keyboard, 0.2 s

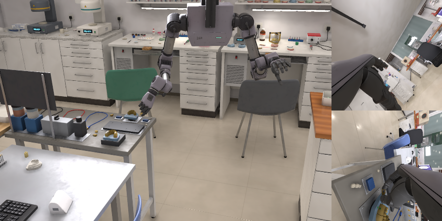R -177 902 2012, -60 79 15, -4 16 -99, 5, tips 15 32 124, 21 59 126, 5 45 65, -12 42 58, -28 40 53. L 578 582 1698, 14 57 -81, 28 76 59, 96, tips 15 12 123, 26 -105 124, 5 -106 125, -16 -106 122, -40 -102 103. Base. Camera 958, -1 40 91, 100 3 0

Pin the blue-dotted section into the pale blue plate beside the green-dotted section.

R> a4 r1 i3 q5 l5 x5
